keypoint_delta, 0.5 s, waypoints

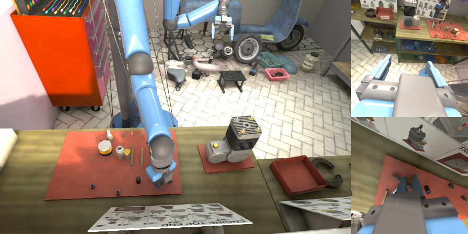R 2 741 361, 0 100 -1, -78 0 -63, 17. L 300 525 1114, -3 54 -84, -100 0 4, 94. Base. Camera 803, 6 72 69, 100 -8 0

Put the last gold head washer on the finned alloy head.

R639402580486501490513501511 L500500500500500500500501500 B500500500
